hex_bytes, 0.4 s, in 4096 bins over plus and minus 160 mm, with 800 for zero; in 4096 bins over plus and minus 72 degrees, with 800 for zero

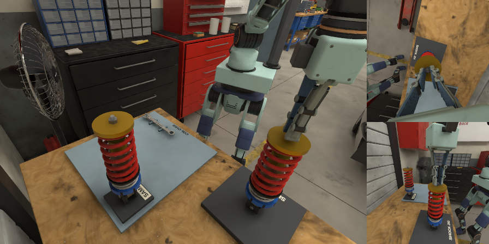R 243 231 309, 1 100 0, -28 0 -96, 16. Base. Camera 552, 3 59 81, 100 -5 0

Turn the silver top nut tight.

8097F3803806804CC8E96800800800
